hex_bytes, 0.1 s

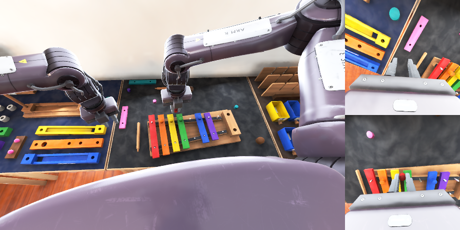R 15 515 322, 1 100 0, 98 -1 18, 17. L -253 502 251, 0 100 0, 91 0 41, 30. Base. Camera 1364, 0 87 49, 100 0 0

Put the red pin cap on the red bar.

7B16A780C800800800FFF8017FB801800800800BB2800800800
